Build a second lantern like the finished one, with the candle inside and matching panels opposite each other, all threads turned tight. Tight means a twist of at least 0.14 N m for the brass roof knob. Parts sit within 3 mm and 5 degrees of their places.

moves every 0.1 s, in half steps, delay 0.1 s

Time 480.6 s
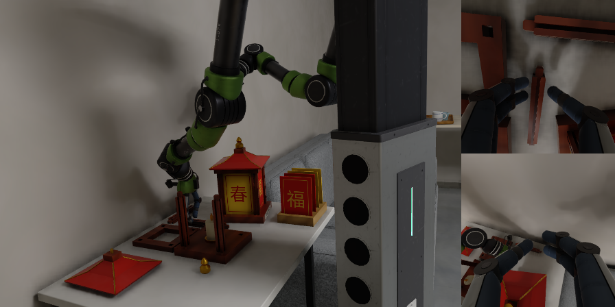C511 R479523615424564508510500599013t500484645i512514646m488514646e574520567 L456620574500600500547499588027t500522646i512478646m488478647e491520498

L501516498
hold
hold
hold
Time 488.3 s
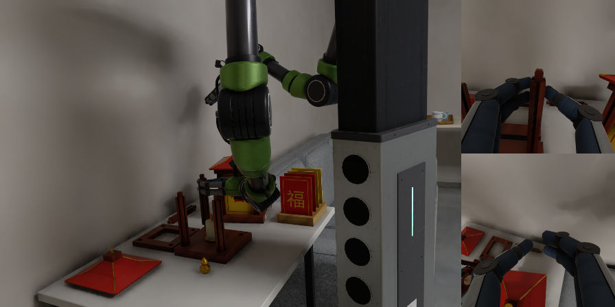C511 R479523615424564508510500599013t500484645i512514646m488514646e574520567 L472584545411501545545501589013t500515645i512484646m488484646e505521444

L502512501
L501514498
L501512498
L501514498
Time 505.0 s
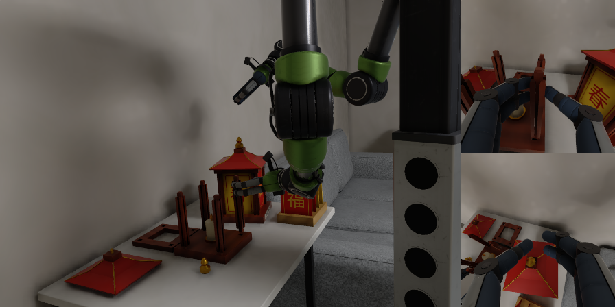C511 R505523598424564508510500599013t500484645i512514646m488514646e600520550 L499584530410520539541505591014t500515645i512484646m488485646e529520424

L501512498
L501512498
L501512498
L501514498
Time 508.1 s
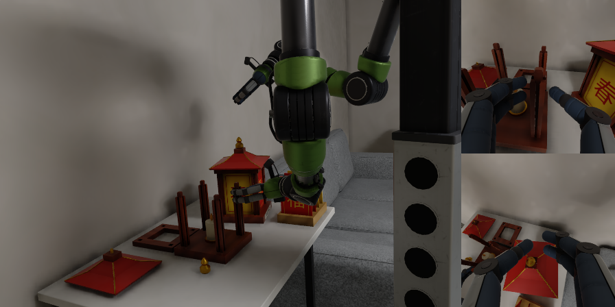C511 R505523598424564508510500599013t500484645i512514646m488514646e600520550 L499589530410520538540506592033t500526645i512475646m488476647e530521428

hold
R518516487498504490500 L515496492t500505500i500495500m500494500
R536536476497508480500 L530490487t500509500i500491501m500490500
R558564459493516467500 L544484481
R576580448491520457500 L548478478503498499500i500495500m500495500
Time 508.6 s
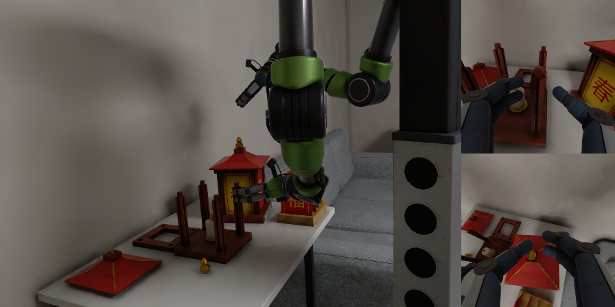C511 R510529595431572510514501599013t500484645i512514646m488514646e603521546 L503587529410520538540505592048t500533646i512468647m488468647e526521427

R590594437491526450500 L543472475511488488500
R598600435491528445500 L531464476521474473500
R604604433492530443500 L514462478534458457500
R604604433494532444500 L495462479544446447500
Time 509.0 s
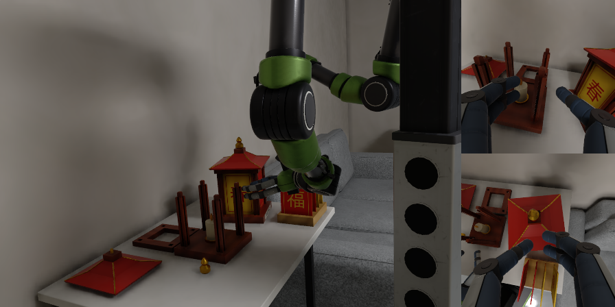C511 R526546584458590514530499595013t500484645i512514646m488514646e611525535 L508582525409528529528491596051t500535646i512466646m488466647e521520428

R604604433495532445500 L483466482551436443500
R601602434498530449500 L474468481554432442500
R590596442500526457500 L468474483556430446500
R575590454502520467500 L465476481559428450500
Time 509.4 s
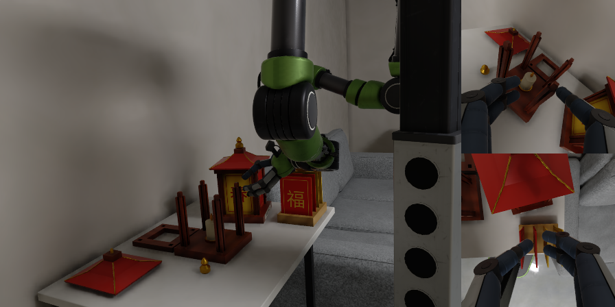C511 R544564574489598517545489589013t500484645i512514646m488514646e621526524 L504578521416553508482459590051t500535646i512466646m488466647e524521428

R547576471501512478500 L462480482560426452500
R526562485499506488500 L460482481560426455500
R510538494 L458486482560424460500
L456488481561422462500
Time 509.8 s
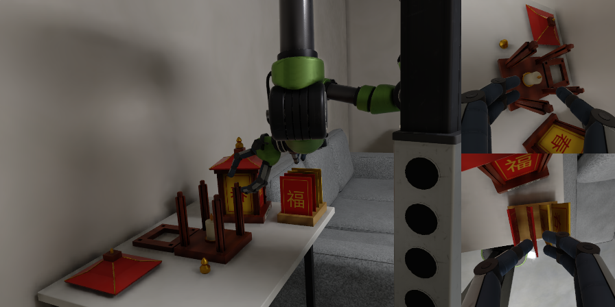C511 R550576570500598518549484586013t500484645i512514646m488514646e625525521 L498575518433575497436445553051t500535646i512466646m488466647e529521428

L454488480561422467500
L455490478562420470500
L454490475560420473500
L452492474561418476500
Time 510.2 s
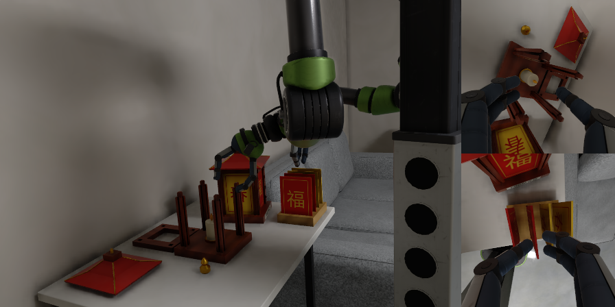C511 R550576570500598518549485586013t500484645i512514646m488514646e625525521 L490574514451587500413451496051t500535646i512466646m488466647e536522430

L451492474559416479500
L452492472558414481500
L450494471557414483500
L451494469558412486500
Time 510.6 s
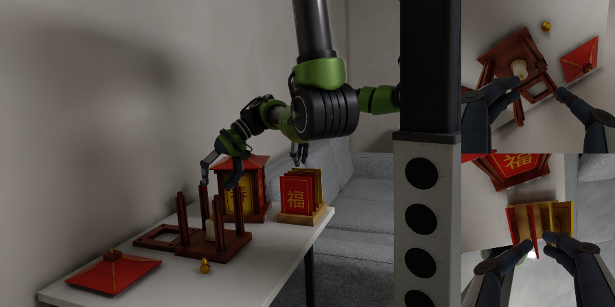C511 R550576570500598518549485586013t500484645i512514646m488514646e625525521 L482573510460591509424473440051t500535646i512466646m488466647e541523433

L450496466557412487500
L448494465556410489500
R501500498 L447496463553410490500
L447494463552410492500
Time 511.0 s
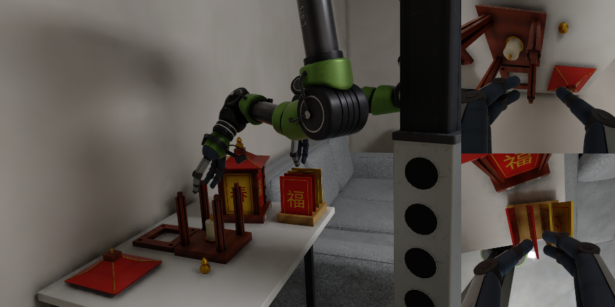C511 R550576570500598518549485586013t500484645i512514646m488514646e625525521 L473573505460590519466504406051t500535646i512466646m488466647e546523437

L448496461551410493500
L447496458551408493500
L447496456549408492500
L447494456549408492500
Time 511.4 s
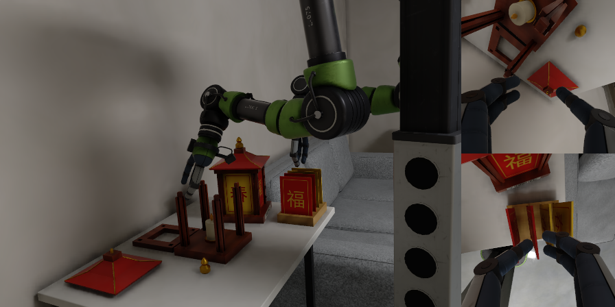C511 R550576570500598518549485586013t500484645i512514646m488514646e625525521 L463572498452585522519534408051t500535646i512466646m488466647e548524442

L448492454551408493500
L449492452551408493500
L450492450553408494500
L451492451553408494500
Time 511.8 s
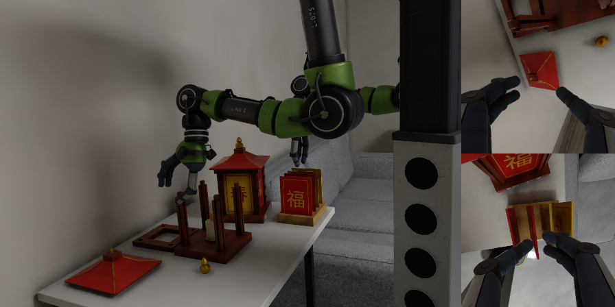C511 R550576570500598518549485586013t500484645i512514646m488514646e625525521 L454571490444581519563556445051t500535646i512466646m488466647e549524447

L452492449553408494500
L453490448553410494500
L453490448554410493500
L455488449555410491500
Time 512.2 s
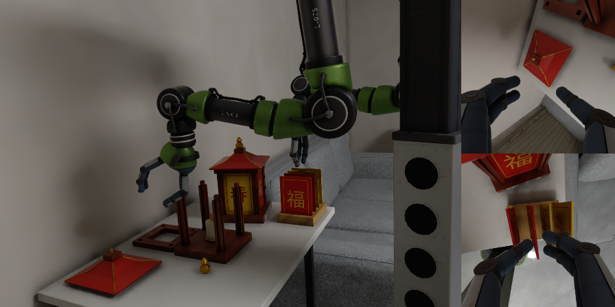C511 R550576570500598518549485586013t500484645i512514646m488514646e625525521 L445570482439578512579561504051t500535646i512466646m488466647e548525451

L456488447556412489500
L459488446558412490500
L459486446558414488500
L462486448558418488500
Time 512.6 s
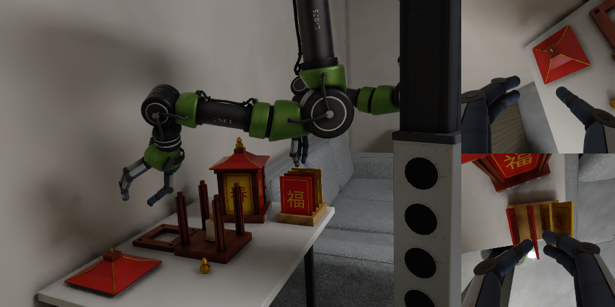C511 R550576570500598518549485586013t500484645i512514646m488514646e625525521 L437568473439579506564545562051t500535646i512466646m488466647e546525454

L466486453554428488500
L472488460549438490500
L479490468539452491500
L485492476529466493500
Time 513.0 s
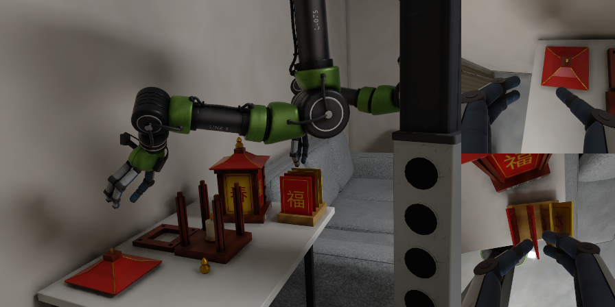C511 R550576570500598518549485586013t500484645i512514646m488514646e625525521 L432566465442581507536517592051t500535646i512466646m488466647e543525456

L492494485518480496500
hold
hold
hold
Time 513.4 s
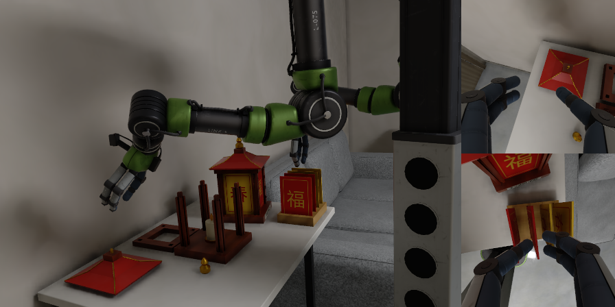C511 R550576570500598518549485586013t500484645i512514646m488514646e625525521 L430565464443582509528509596051t500535646i512466646m488466647e542525456

R502514501
R502530501
R504548502
R504556500502500501500
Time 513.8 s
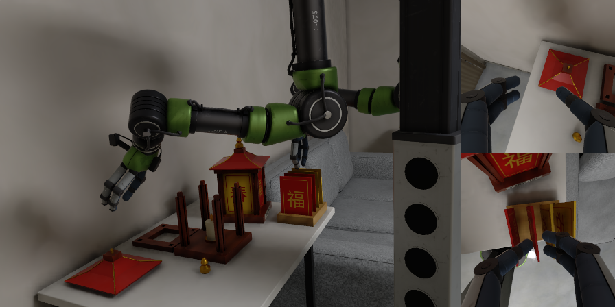C511 R550581570500598518549485586013t500484645i512514646m488514646e625525521 L430565464443582509528509596051t500535646i512466646m488466647e542525456

R503552499
R503542499
R503524499
hold
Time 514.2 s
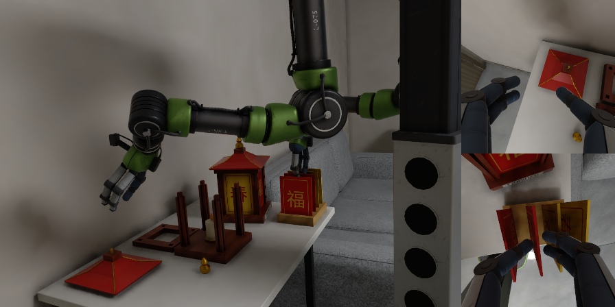C511 R550588570500598518549484586013t500484645i512514646m488514646e625525521 L431565464443582508528510596051t500535646i512466646m488466647e542525456

hold
hold
hold
Rt500504500i500496500m500496500
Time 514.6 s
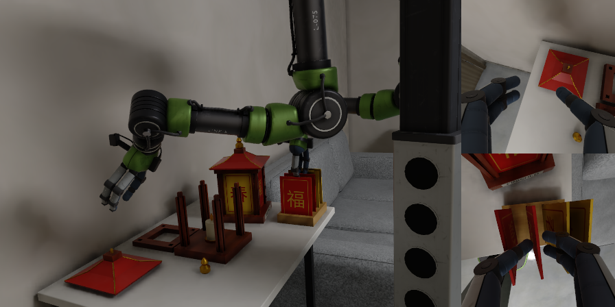C511 R550589570500598518549484586013t500484645i512514646m488514646e626525521 L431565464443582508528510596051t500535646i512466646m488466647e542525456

Ri500495500m500495500
Rt500505500
Rt500505500i500495500m500495500
Rt500505500i500495500m500495500
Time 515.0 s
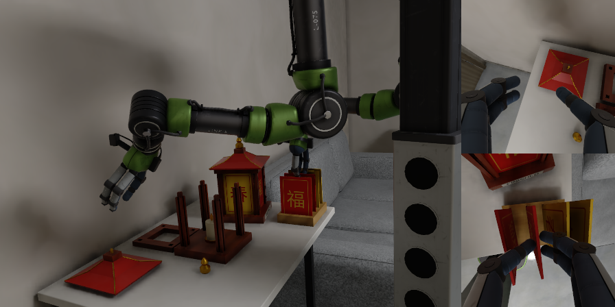C511 R550589570500598518549484586003t500489645i512510647m488510647e626525521 L431565464443582508528510596051t500535646i512466646m488466647e542525456

Rt500502500i500495500m500495500
Rt500503499i500498499m500498499
Rt500509496i500494497m500494497
Rt500514493i500490495m500490495
Rt500515492i500489494
Rt500515493i500488495m500488495
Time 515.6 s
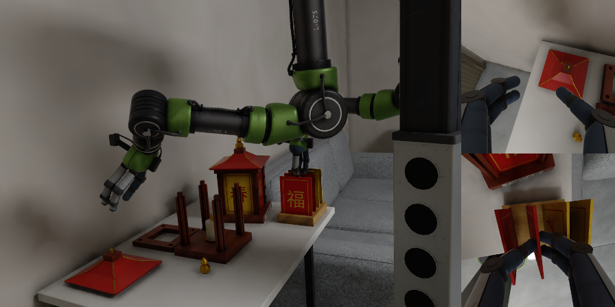C511 R550589570500598518549484586000t500491645i512508647m488508647e626525521 L431565464443582508528510596051t500535646i512466646m488466647e542525456

hold
hold
R501474498
R501448498
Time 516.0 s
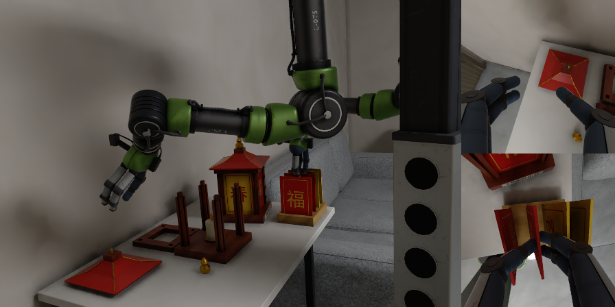C511 R550588570500598518549484586000t500492645i512507647m488507647e626525521 L431565464443582508528510596051t500535646i512466646m488466647e542525456

R497420496504498502500
R494400494508498502500
R489378492516494504500
R482360486520494506500
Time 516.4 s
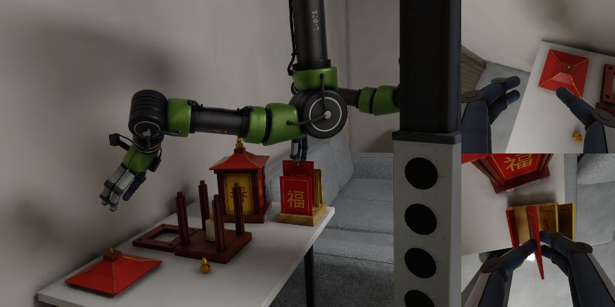C511 R549572570498597522548481586000t500492645i512507647m488507647e626525520 L430565464443582508528510596051t500535646i512466646m488466647e542525456

R476350481522494510500
R468350476522494514500
R451358469518494517500
R432370461514496516500
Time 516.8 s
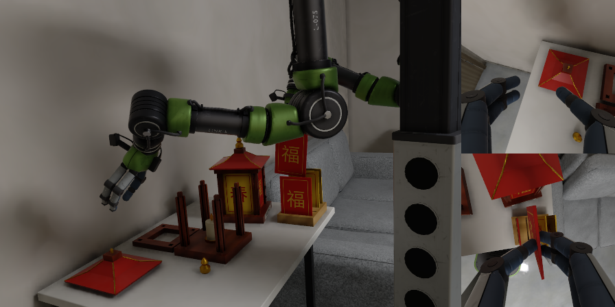C511 R543547567490593535546473585000t500492645i512507647m488507647e625525522 L431565464443582508528510596051t500535646i512466646m488466647e542525456

R407398453504496514500
R386424446496498507500
R369454439488498501500
R360472436485500494500
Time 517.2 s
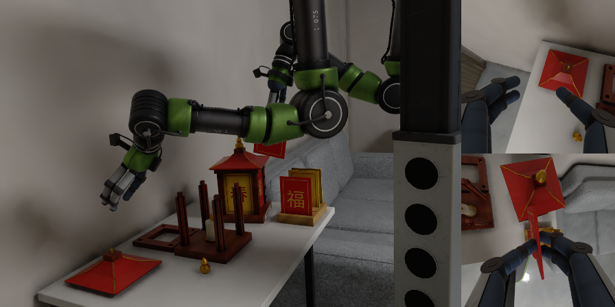C511 R525532558485593535546476585000t500492645i512507647m488507647e608525529 L431565464443582508528510596051t500535646i512466646m488466647e542525456

R356488434482502491500
R357496432482504486500
R363506434483506484500
R373514436485506485500
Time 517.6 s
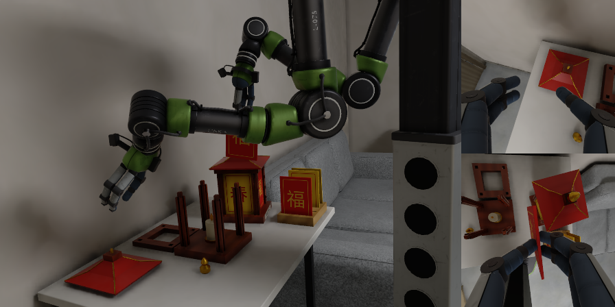C511 R500531547493596526546480586000t500492645i512507647m488507647e585518532 L430565464443582508528510596051t500535646i512466646m488466647e542525456

R397526447488506489500
R422538458491506491500
R456546476
R482548491
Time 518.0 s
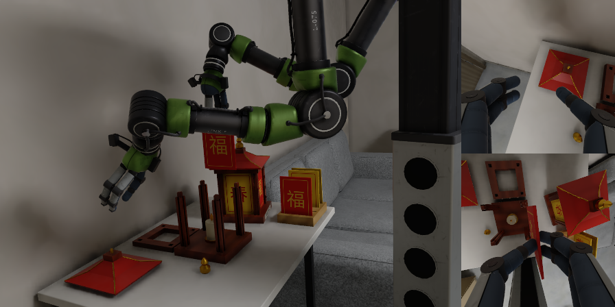C511 R484537538501598520548482586000t500492645i512507647m488507647e572512531 L430566463443582509528510596051t500535646i512466646m488466647e542525456

R498534499
hold
hold
hold
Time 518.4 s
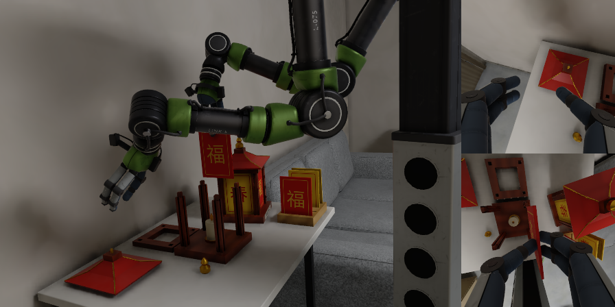C511 R484541538501598520548482586000t500492645i512507647m488507647e573512531 L431565464443582509528510596051t500535646i512466646m488466647e542525456

R503500499
hold
hold
hold
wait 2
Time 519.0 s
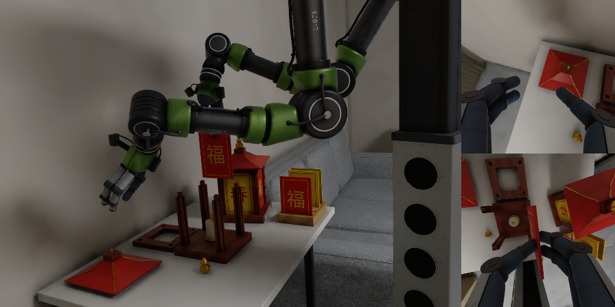C511 R484542538501598520548482586000t500492645i512507647m488507647e573512531 L430565464443582509528510596051t500535646i512466646m488466647e542525456

R504498500
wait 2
R505500498
R505504498500502500500
R506508497
R506508497
R505510498t500513494i500488494m500488494
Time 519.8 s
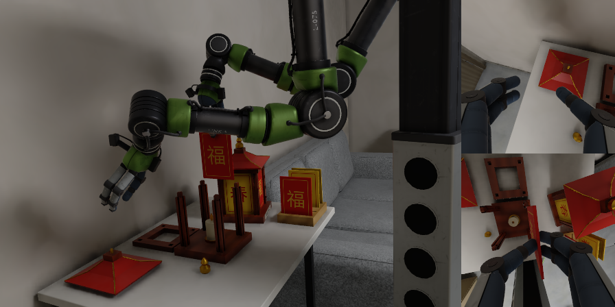C511 R484543538501598520549482585000t500492645i512507647m488507647e574513531 L430565464443582509528510596051t500535646i512466646m488466647e542525456

R503512499
R503514499
R503514499
R503514499
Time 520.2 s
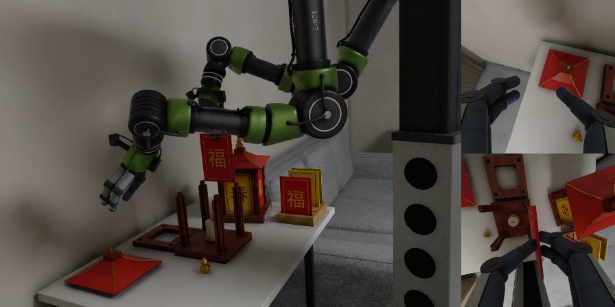C511 R484545538501598520549482585000t500491645i512507646m488507646e574513531 L430565464443582509528510596051t500535646i512466646m488466647e542525456

R504514500
R504514500
R504512500
R503508499
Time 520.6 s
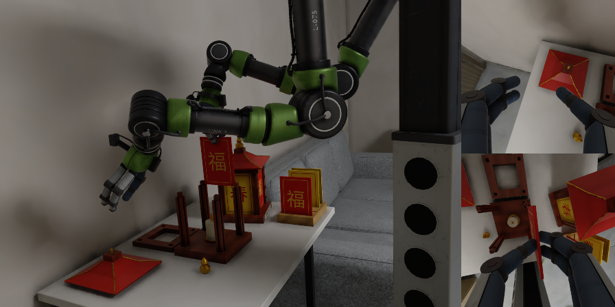C511 R484548538501598520549482585000t500491645i512507646m488507646e575513531 L430565464443582509528510596051t500535646i512466646m488466647e542525456

hold
hold
hold
R504496500
R504486500
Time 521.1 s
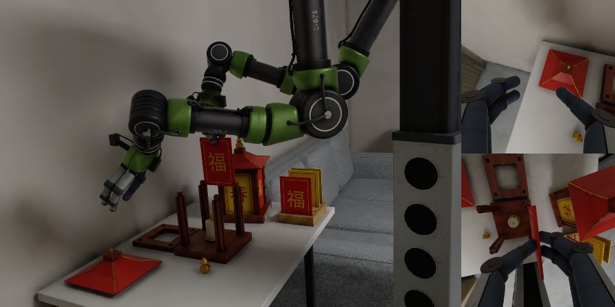C511 R484548538501598520549482585000t500492645i512507646m488507646e575513531 L430565463443582509528509596051t500535646i512466646m488466647e542525456

R504478500
R504474500
R504480500
hold
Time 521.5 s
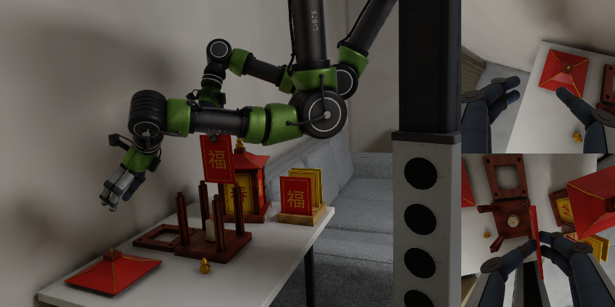C511 R484545538501598520549482585000t500491645i512507646m488507646e574513531 L430565464443582509528510596051t500535646i512466646m488466647e542525456

hold
hold
hold
R503498499499500502500
R502498501496500503500
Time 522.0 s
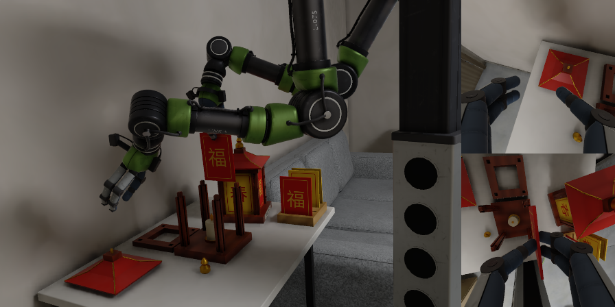C511 R484544538501598520549482585000t500491645i512507646m488507646e574513531 L430565464443582509528510596051t500535646i512466646m488466647e542525456

R502498501495500504500
R502498501495500504500
R503502499
R503508499
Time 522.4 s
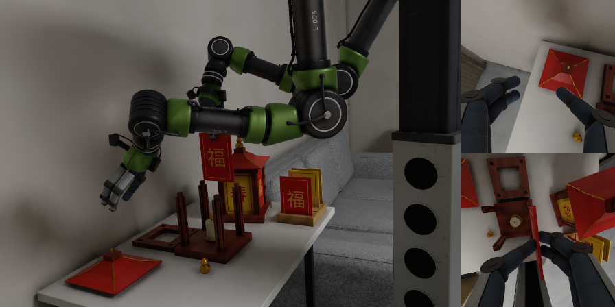C511 R484544538499598517549485586000t500491645i512507646m488507646e575513531 L430565464443582509528510596051t500535646i512466646m488466647e542525456

R503512499
R503512499
R503512499
R504512500
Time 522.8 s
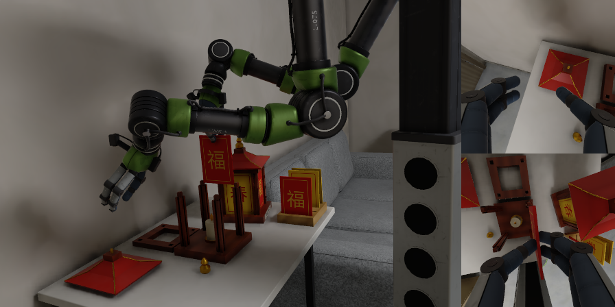C511 R484546538499598517549485586000t500491645i512507646m488507646e575514531 L430565464443582509528510596051t500535646i512466646m488466647e542525456

R504512500
R504512500
hold
R503504499
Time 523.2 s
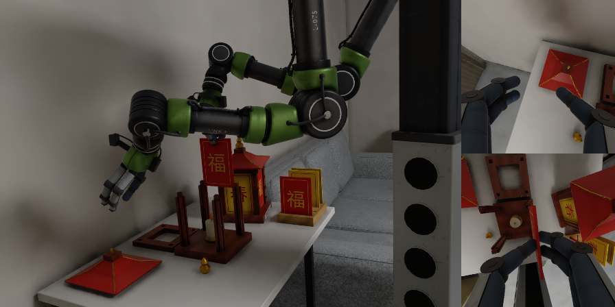C511 R484549538499598517549485586000t500491645i512507646m488507646e576514531 L430565464443582509528510596051t500535646i512466646m488466647e542525456

hold
hold
hold
R503512499
R504530500
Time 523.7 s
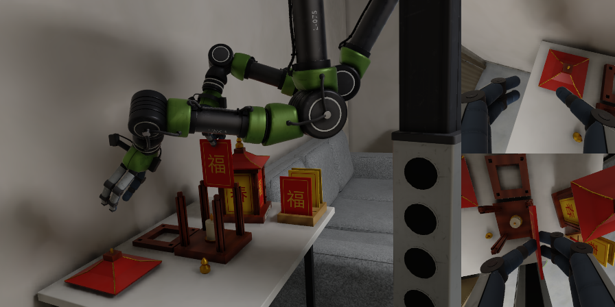C511 R484549538499598517549485586000t500491645i512507646m488507646e576514531 L430565464443582509528510596051t500535646i512466646m488466647e542525456

R504552500
R504568500497498501500
R503582499
R503590499
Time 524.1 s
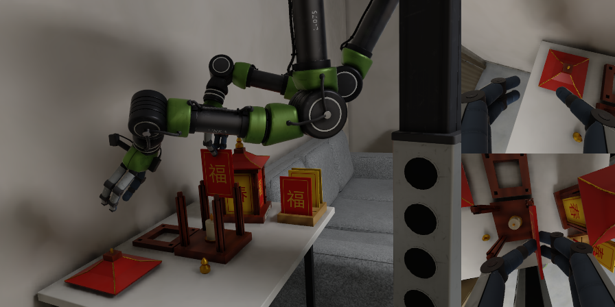C511 R484560538499599516549486586000t500491645i512507646m488507646e578515531 L430565464443582509528510596051t500535646i512466646m488466647e542525456

R504590500500500500500
R504586500
R503576499
R503564499
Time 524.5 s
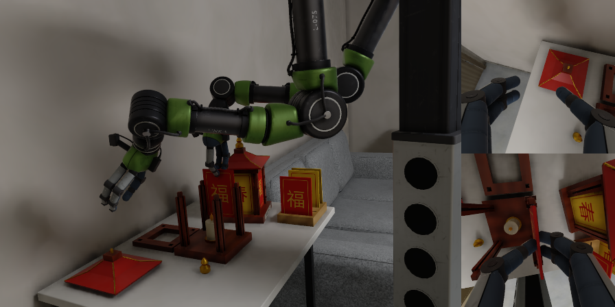C511 R484575538499599516549486586000t500491645i512507646m488507646e579515531 L430565464443582509528510596051t500535646i512466646m488466647e542525456

R503548499
R503534499
R503522499
R503516499
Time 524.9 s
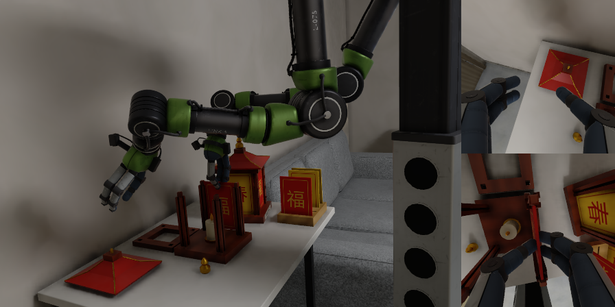C511 R484583538499599516549486586000t500491645i512507646m488507646e578515531 L430565464443582509528510596051t500535646i512466646m488466647e542525456

R503512499
R503512499
hold
hold
